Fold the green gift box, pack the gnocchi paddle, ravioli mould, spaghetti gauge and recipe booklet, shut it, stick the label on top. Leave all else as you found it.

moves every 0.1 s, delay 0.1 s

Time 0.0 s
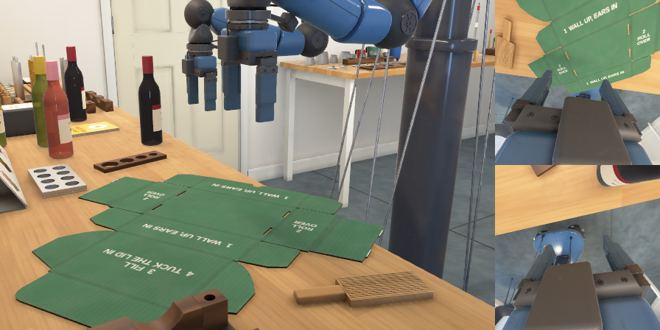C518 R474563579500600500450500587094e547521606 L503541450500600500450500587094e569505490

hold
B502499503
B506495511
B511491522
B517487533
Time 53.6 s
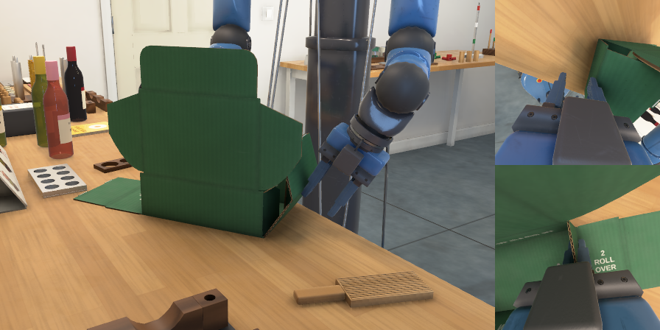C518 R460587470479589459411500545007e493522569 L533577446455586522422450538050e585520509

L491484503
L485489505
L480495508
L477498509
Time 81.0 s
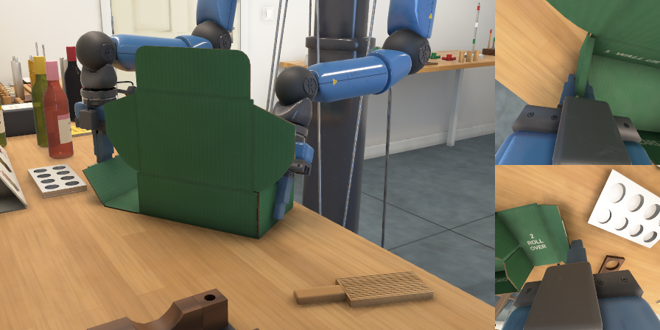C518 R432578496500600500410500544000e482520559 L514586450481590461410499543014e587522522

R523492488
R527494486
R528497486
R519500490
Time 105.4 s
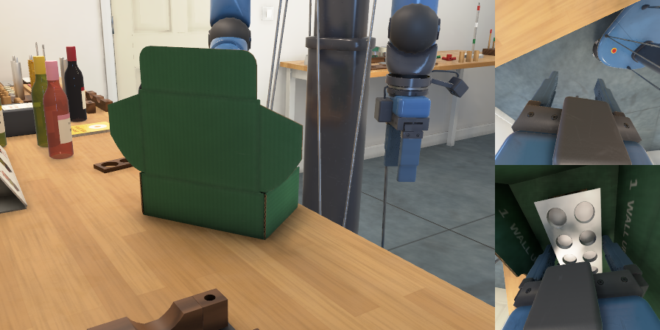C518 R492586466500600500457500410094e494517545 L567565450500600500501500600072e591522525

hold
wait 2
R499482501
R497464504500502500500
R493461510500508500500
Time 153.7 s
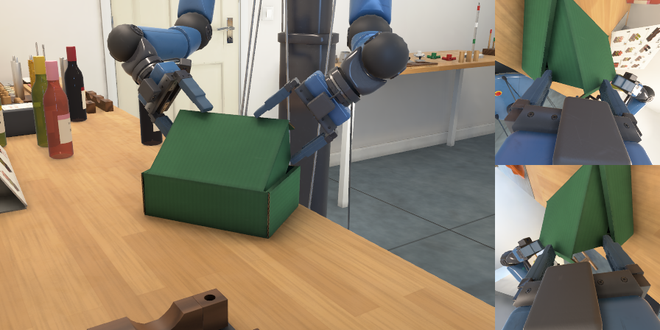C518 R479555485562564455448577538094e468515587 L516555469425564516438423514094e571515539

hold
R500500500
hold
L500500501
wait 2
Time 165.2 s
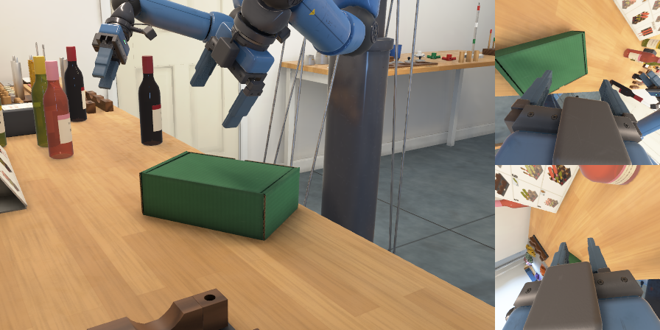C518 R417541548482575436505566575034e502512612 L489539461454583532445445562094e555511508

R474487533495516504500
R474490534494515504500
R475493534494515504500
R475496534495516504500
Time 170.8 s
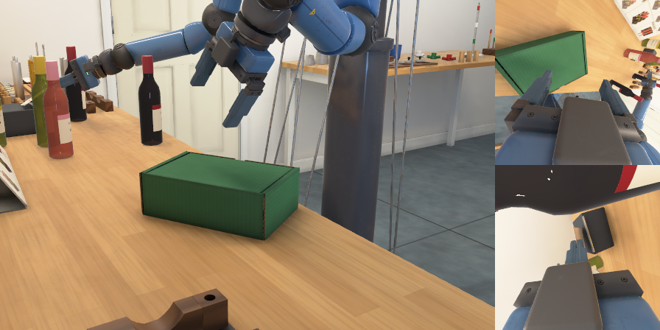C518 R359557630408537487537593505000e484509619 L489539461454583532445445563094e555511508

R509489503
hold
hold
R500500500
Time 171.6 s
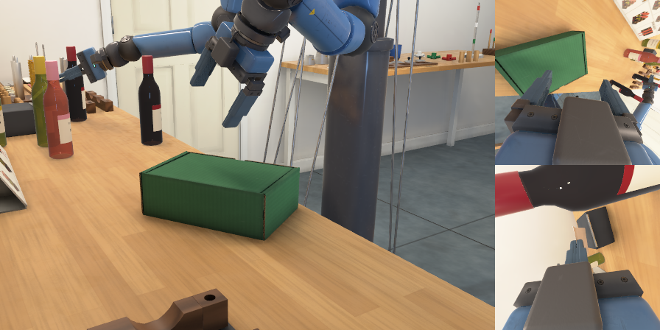C518 R363553632408537487537593505000e491510618 L489539461454583532445445563094e555511508

R513488491500494500500
R527475482500488501500
R534469478500485501500
R537467476500483502500
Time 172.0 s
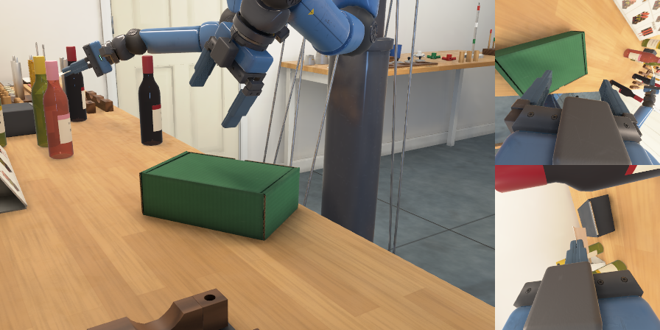C518 R370546626410537477536593510000e497511617 L488539461454583532444445563094e555511508

R537466475499482502500
R536467474499482502500
R535468472499482501500
R535469470499482501500
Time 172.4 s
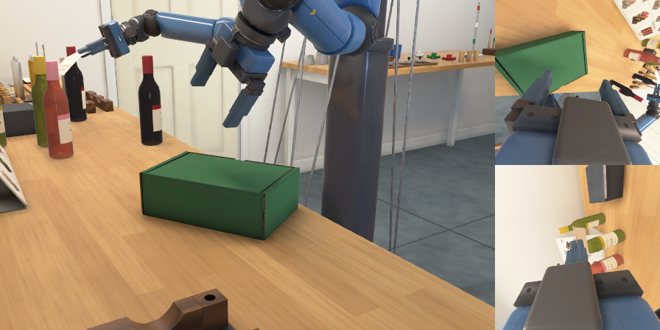C518 R387531615419535453530594518000e508512613 L489539461454583532445445563094e555511508

R533470467499482502500
R531471462499482502500
R528478456499482502500
R525485451499482502500
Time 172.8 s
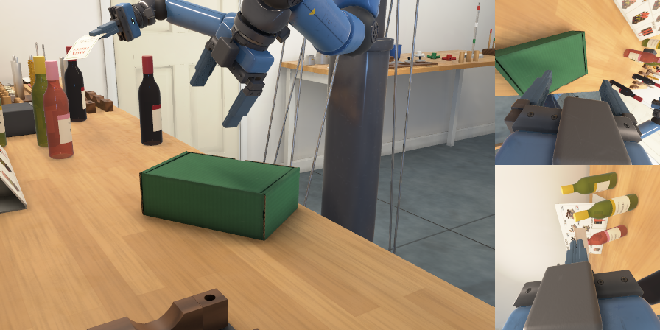C518 R401519599433532433522595524000e514512611 L489539461454583532445445563094e555511508

R522490449500482501500
R521493448500482501500
R520496447499483501500
R520498447499483501500
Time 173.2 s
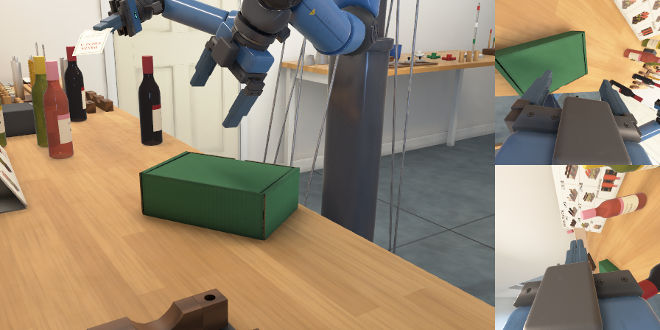C518 R410515577452531418513595529000e516512612 L489539461454583532445445563094e555511508

R521500448499483502500
R522502448499483502500
R524505449499483501500
R525507451499484501500
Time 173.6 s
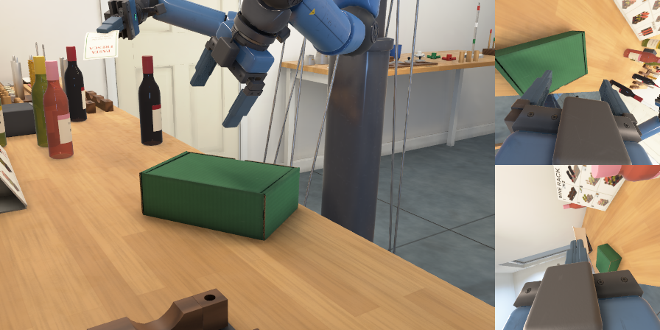C518 R420515553474530408504595530000e514512614 L489539461454583532445445563094e555511508

R526509452499484501500
R528511453499485501500
R530512455500485501500
R530514457500485501500
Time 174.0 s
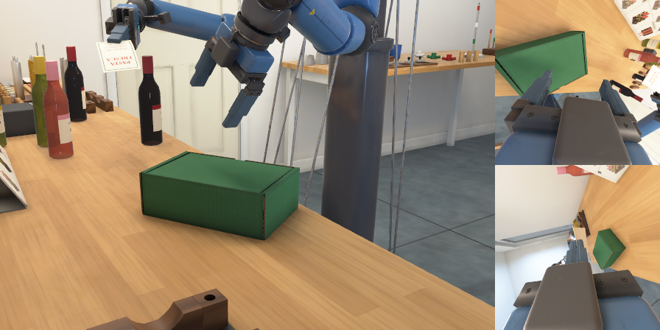C518 R432520532495528404495596529000e510512614 L488539461454583532445445563094e555511508

R531516458499486501500
R532517458499487501500
R533518459500487501500
R534519461500487501500
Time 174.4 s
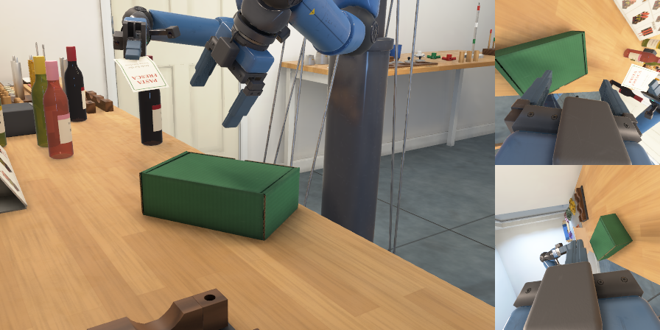C518 R446527513515528405488596526000e505512612 L489539461454583532445445563094e555511508

R534519462499487501500
R533519462499487501500
R533520462500487501500
R534520462500487501500 L501500500500499499460
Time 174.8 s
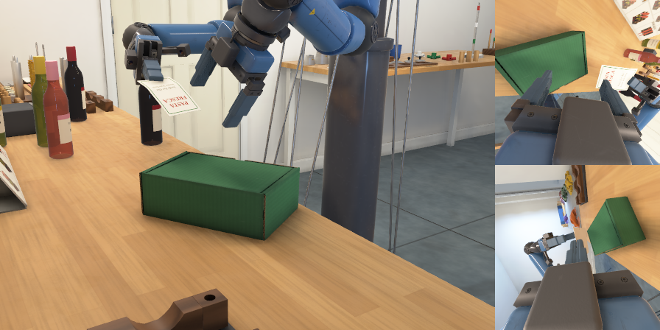C518 R461536497533528410482596522000e499511606 L489539461454583532445445563094e555511508

R533521462500488502500 L509504499500494497460
R533521462500488502500 L517508499500489494460
R533522463500487501500 L521509499500486493500
R531523465500488501500 L521509499500486492500
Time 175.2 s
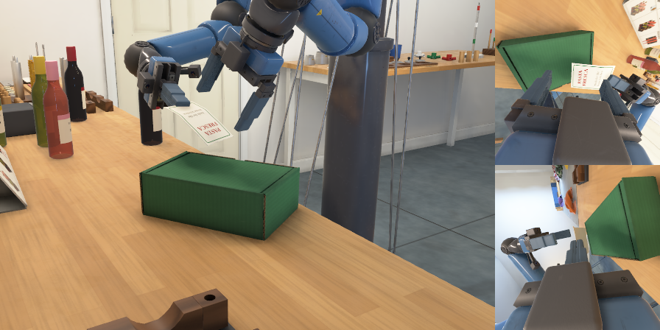C518 R475545480549528418476595518000e492508593 L493541461456586527434449555087e557511511

R525525471500490501500 L520509499500486492460
R519525478500493501500 L519508499500487493460
R510515488 L512505500500492495460
R503504497500499500500 L504501500500498498472
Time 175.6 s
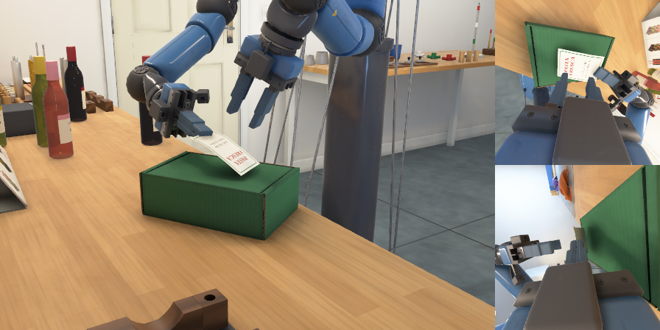C518 R486555468560528425473595514000e485500574 L502545460461590519419457540030e561512517

hold
hold
hold
hold
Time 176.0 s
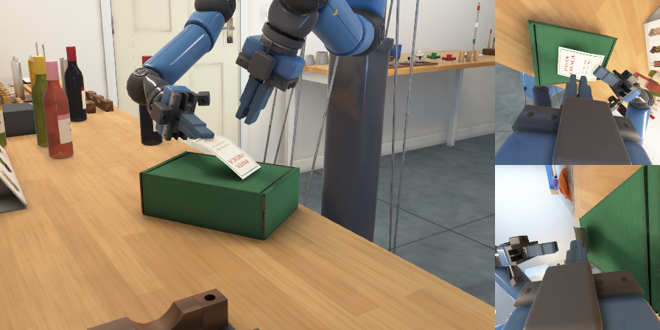C518 R486556468560528425473595514000e484499572 L502545460462591519419458540008e561512517

hold
hold
L500500501
R500499501
hold
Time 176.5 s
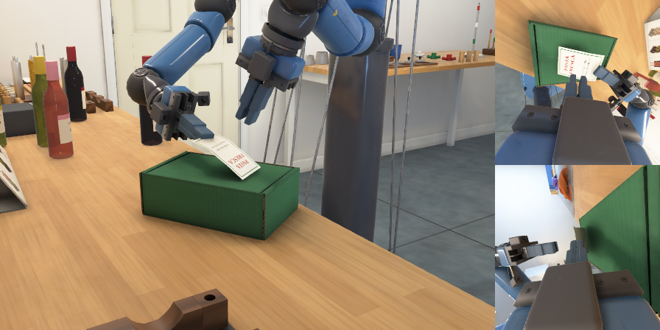C518 R486556468560528425473595514000e484499572 L502545460462591519419458540008e561512517

R500500501
hold
hold
R499506502503500502500
R497512504505500505500 L499501501
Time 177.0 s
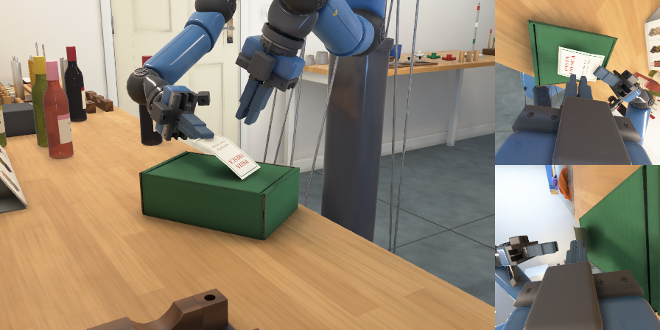C518 R486556468560529425472595514000e484499573 L502545460462591519419458540008e561512518

R496514504507501507500 L494511504
R495516503510502508500 L489521507
R495517502511502509500 L487525508
R496515502510502509500 L487525507
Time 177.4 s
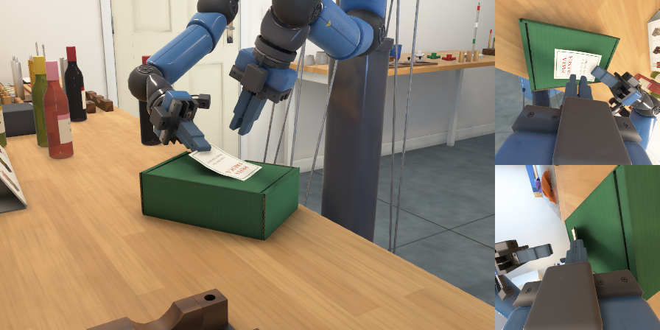C518 R484563470555545429463589527000e485500574 L499551462462591519419458540008e562512519

R498509501506501506500 L488524506
L491522504
L494519503
L496517501
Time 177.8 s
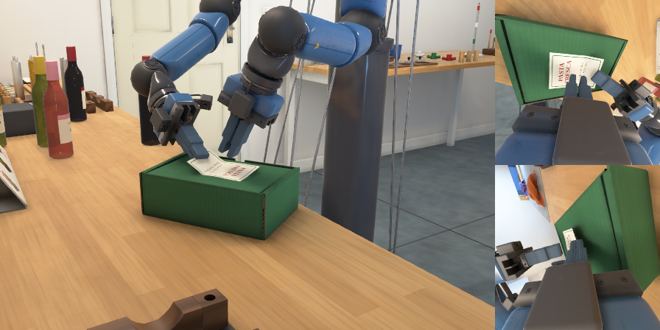C518 R483566470550553432457584533000e487500574 L494562465462591519419458540008e562512519

L497517501
R500501500500500500510 L498515501
R501500500500500500509 L499509500
R502498499501500499516
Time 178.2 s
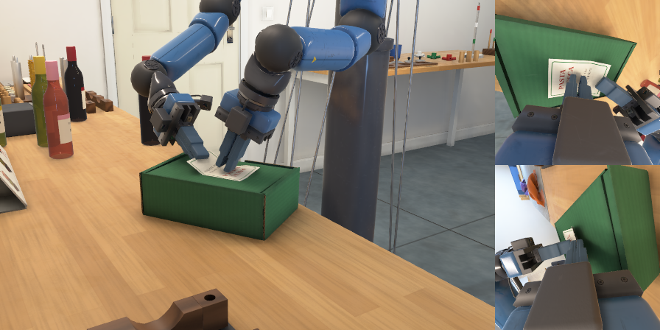C518 R483566470550553431456584532003e487500574 L493568465462591519419458540007e562512519

R501497498
R500496497
hold
R500499499
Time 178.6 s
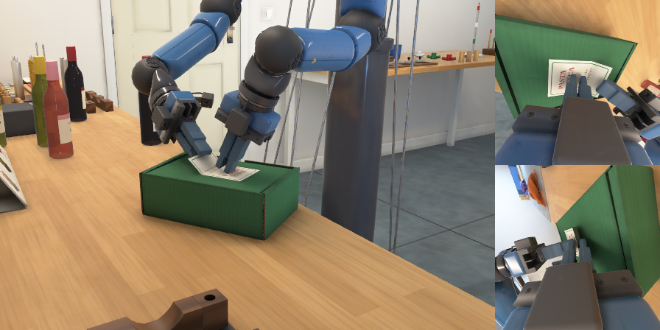C518 R484565470551553432457584533016e487501574 L493568465462591519419458540007e562512519

hold
R500500500
hold
hold
hold
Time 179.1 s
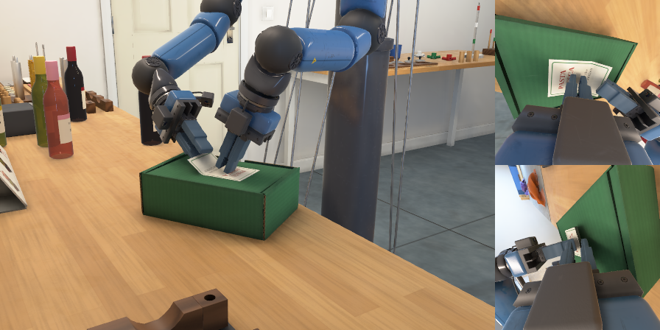C518 R484564470551553432457584533017e487501575 L493568465462591518419458540007e562512519

hold
hold
hold
R499501499
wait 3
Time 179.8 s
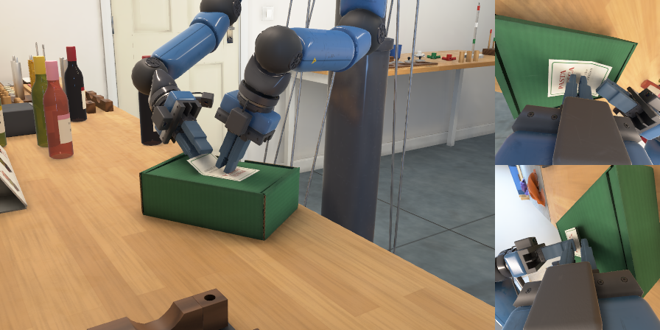C518 R484565470551553432457584533017e487501574 L493568465462591518419458540007e562512519

R489500505
R479499510
R475494512501500501500
R475489514502500501512 L499503500500500499500
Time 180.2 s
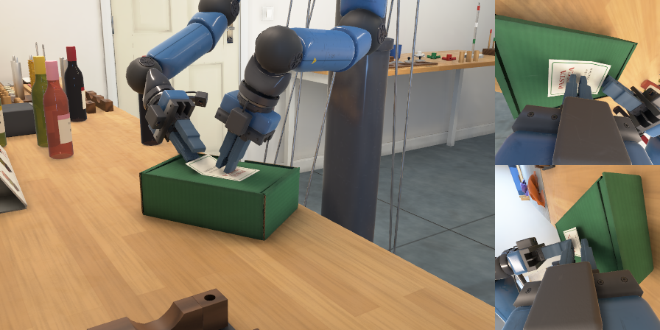C518 R479564472551553432457584533017e485501575 L493568465462591518419458540007e562512519

R477482519505500503500 L499504500498499495500
R479477524508500506524 L499505500495499490500
R481476527509500507500 L499506501494500488500
R481476526509500507534 L499506501494500487500
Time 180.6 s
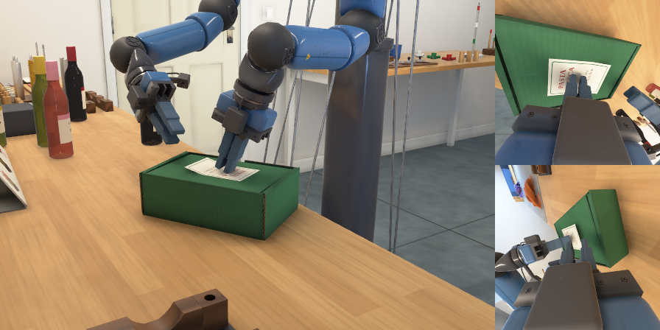C518 R469557481548560436453579539017e485504582 L493568465469594515416466541007e561512519

R482478523509500506500 L499506500494500487500
R485481520508500505500 L500506500495500487500
R492490511 L500505500495500487500
R497497502 L500505500495500488540
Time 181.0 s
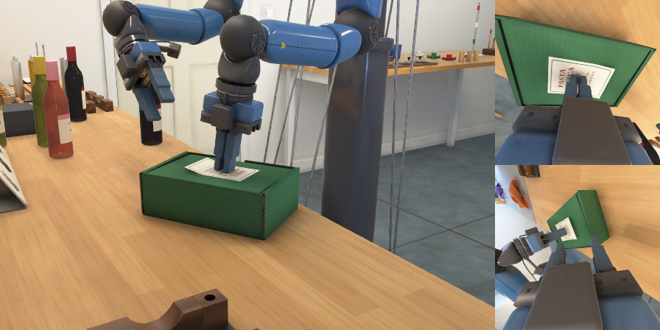C518 R461547492541572444446568549051e487506587 L493569465488599505411487543008e558512517

L500505500497501493540
R500500499 L500504500499501498540
L501504500501500499540
L502504500501499500538
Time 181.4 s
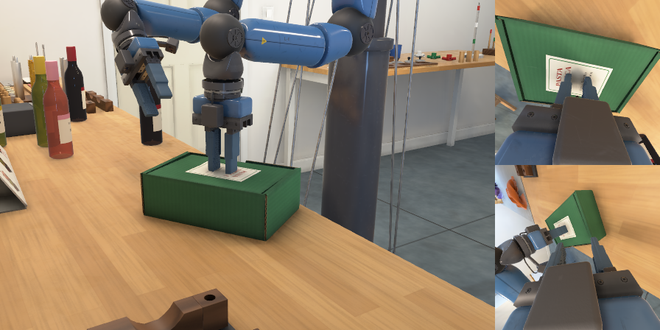C518 R461546493541573445446568549051e486506587 L492569465499600499410500544032e555511515

hold
hold
hold
L503504501
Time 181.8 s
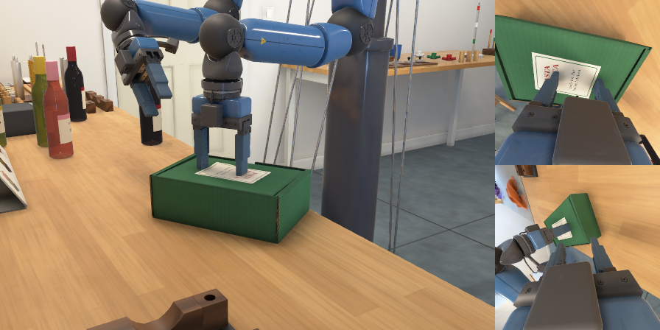C518 R461546493541573445446568549051e486506587 L492569465499600499410500544069e555511515

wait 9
R501500499
hold
hold
hold
L504497499502500499507
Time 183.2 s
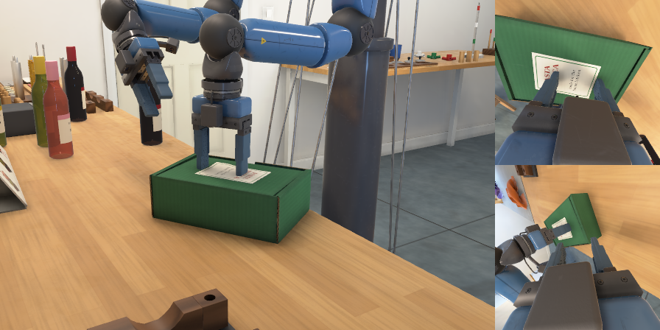C518 R461546493541573445446568549051e487506587 L492569465499600498410500544069e556511515

L505491498502501499500
L508491494
L513497493
L511503496
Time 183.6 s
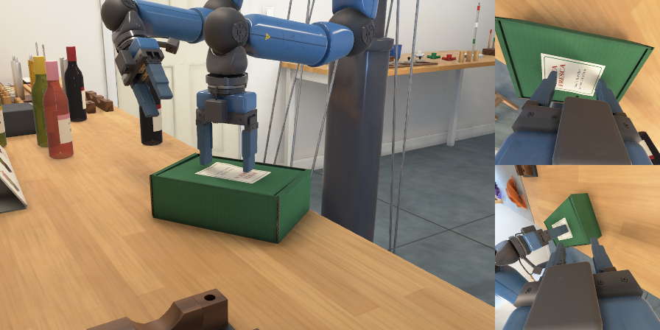C518 R461546492541573445446568549051e487506587 L495567463500600500411500545076e556511515

L505507498
L502509499
L500508500
L500505500
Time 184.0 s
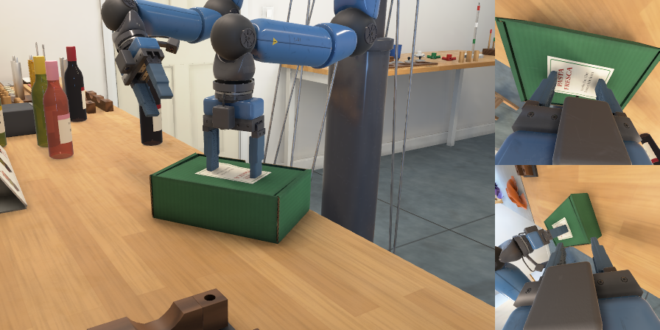C518 R461546493541573445446568549051e487506587 L497569462500600500411500545076e557512516

hold
hold
hold
R500500499
hold
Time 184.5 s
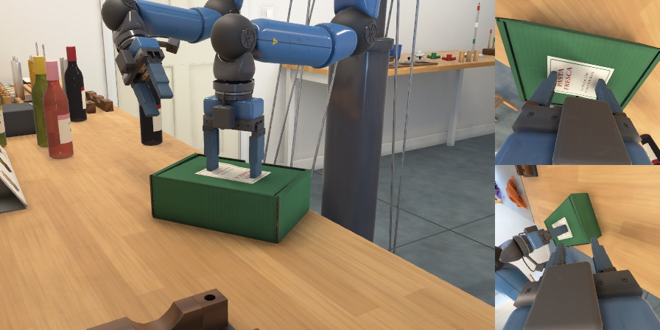C518 R461546493541573445446568549051e487506587 L497569462500600499411500545076e557512516

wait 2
L504492502
L509478505
L517471510
L525472516
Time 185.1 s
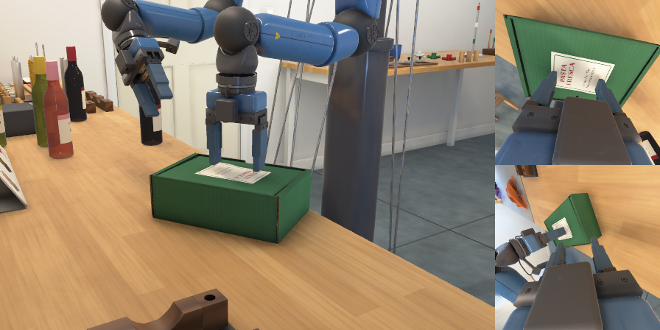C518 R461546492541573445446568549051e487506587 L499565463500600500411500545076e559512517

L530474519
L532477520
L533480520
L532482520
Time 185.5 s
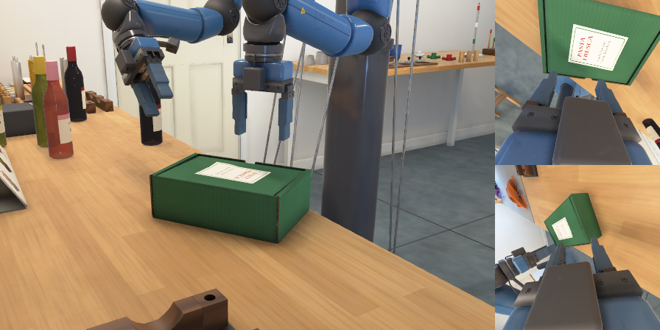C518 R461546493541573445446568549051e487506587 L512553471499600500411500545076e568512526

L528485517
L523488514
L513493508
L504498503
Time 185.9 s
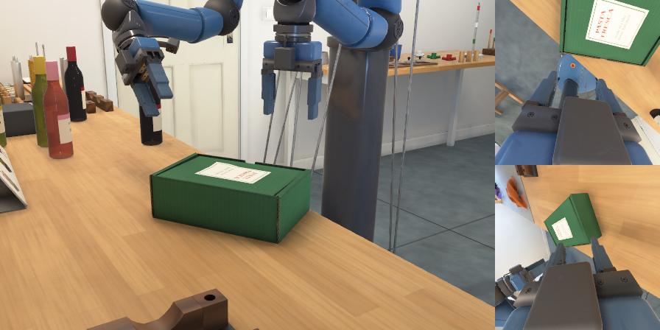C518 R461546492541573445446568549051e487506587 L524546479500600500411500545076e576510535

hold
hold
hold
hold
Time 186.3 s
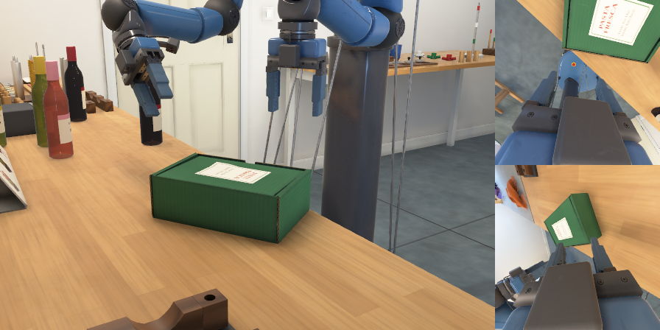C518 R461546492541573445446568549051e487506587 L525546479500600500411500545076e577510536

hold
L484506497500500500485
L468513493500500500468
L461517492
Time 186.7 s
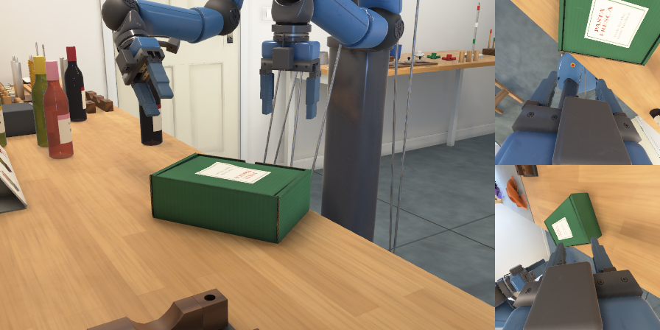C518 R461546493541573445446568549051e487506587 L521548478500600500411500545076e576510534

L459518491500500500460
L458517492500500501473
L459517493500500501476
L465518494
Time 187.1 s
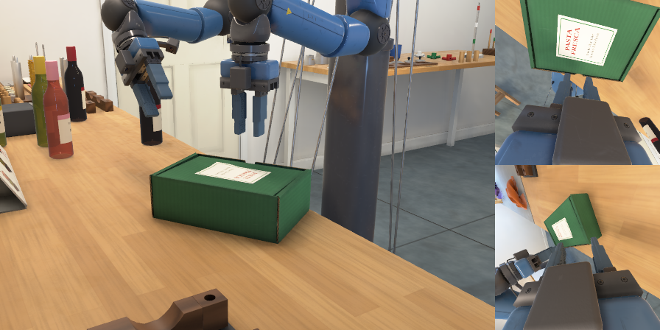C518 R461546492541573445446568549051e487506587 L502556475500600500411500545021e566512524

L473520495
L484520496
L494519498
L500519500
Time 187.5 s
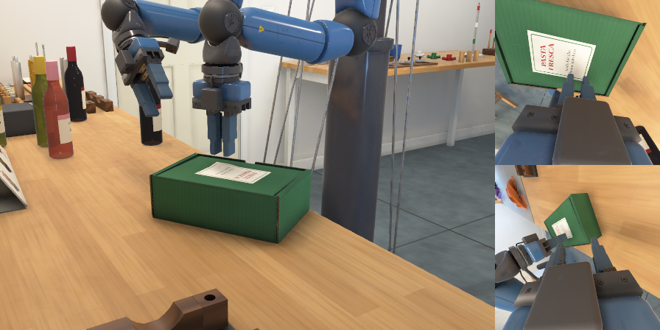C518 R461546492541573445446568549051e487506587 L492565473500600500411500545017e558512518

L501517501
L501510500
hold
hold
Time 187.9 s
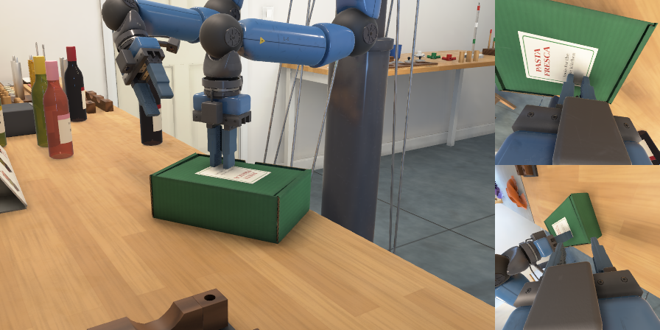C518 R461546493541573445446568549051e487506587 L492570473499600500411500545016e558512518

hold
L501493501
L502481502500500500506
L505472506
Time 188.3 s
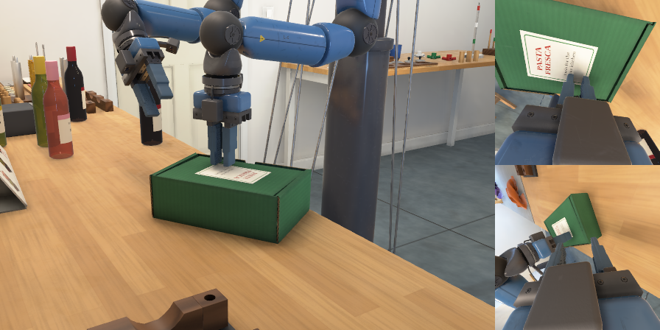C518 R461546492541573445446568549051e487506587 L492567473500600500411500545017e558512518

L511471513500500500520
L518474520
L523478525501500500517
L524480527
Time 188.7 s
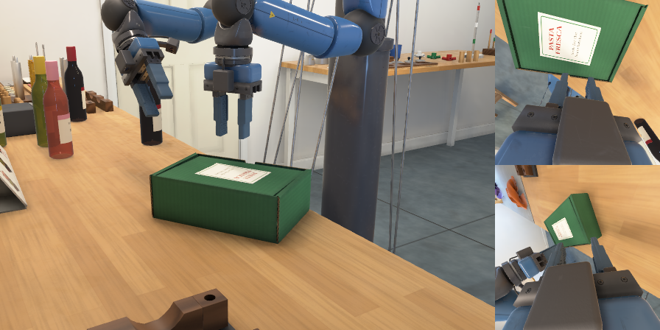C518 R461546492541573445446568549051e487506587 L498555480499600500411500545043e563512521

L524481527500500500510
L522482524
L518485520
L510492512
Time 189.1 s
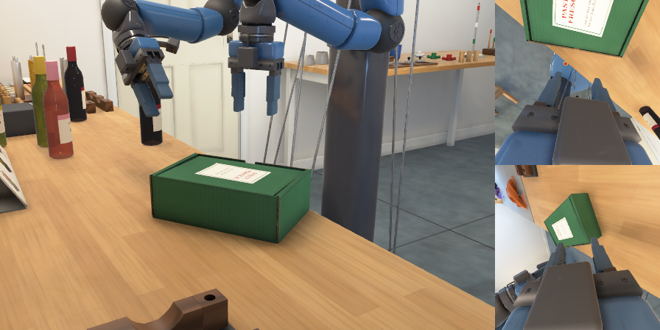C518 R461546492541573445446568549051e487506587 L508547491499600499411499545060e575511528

hold
L500500500
hold
hold
